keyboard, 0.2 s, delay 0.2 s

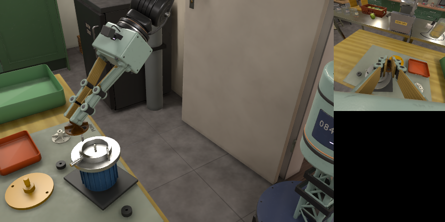R -224 439 627, -54 62 -57, -72 1 70, 14. Camera 671, 0 57 82, 100 0 0

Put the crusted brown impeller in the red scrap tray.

> a42 f19 w15 e1 x14
